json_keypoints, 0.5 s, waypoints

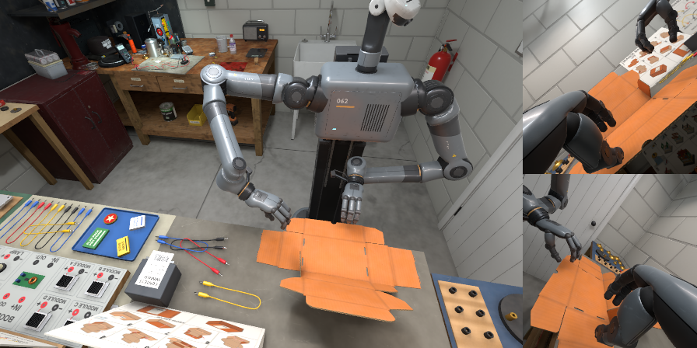R 421 -244 123, 11 36 -93, 29 88 37, 42, tips 16 17 123, 26 75 125, 6 76 125, -15 76 121. L 330 -4 47, 67 -6 -74, -73 14 -67, 35, tips 17 -22 123, 26 -72 125, 6 -75 124, -15 -73 121. Base. Camera 920 -190 831, -70 -15 -70, -16 99 -4
{"right": {"points": [407.3, -287.0, 234.7, 411.7, -271.6, 111.8, 429.3, -217.2, 134.7], "thumb": [16.3, 17.5, 123.3], "index": [26.1, 75.4, 124.8], "middle": [5.6, 75.7, 124.6], "ring": [-15.2, 76.0, 120.9]}, "left": {"points": [249.6, 4.0, 135.7, 310.1, 0.4, 28.5, 349.9, -7.4, 65.3], "thumb": [16.9, -22.5, 123.3], "index": [25.8, -72.4, 124.7], "middle": [5.6, -75.1, 124.4], "ring": [-14.9, -73.2, 121.0]}, "base": [0.0, 0.0, 0.000]}

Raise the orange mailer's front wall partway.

{"right": {"points": [407.4, -286.9, 234.1, 411.8, -271.5, 111.3, 429.4, -217.2, 134.1], "thumb": [16.3, 17.2, 123.3], "index": [25.8, 75.5, 124.8], "middle": [5.6, 75.8, 124.5], "ring": [-14.9, 76.1, 120.8]}, "left": {"points": [205.4, -2.1, 111.4, 282.8, -3.1, 16.0, 315.6, -9.5, 57.5], "thumb": [16.9, -21.5, 123.1], "index": [25.7, -71.5, 124.3], "middle": [5.6, -72.0, 124.3], "ring": [-15.0, -71.9, 121.0]}}
